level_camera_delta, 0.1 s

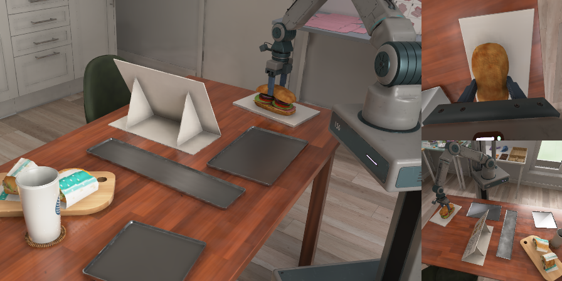R 284 628 1697, -1 100 -1, 68 2 74, 63. Base. Camera 717, 2 45 89, 100 -5 0

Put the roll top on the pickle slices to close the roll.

R499506499501500500527 B500500500
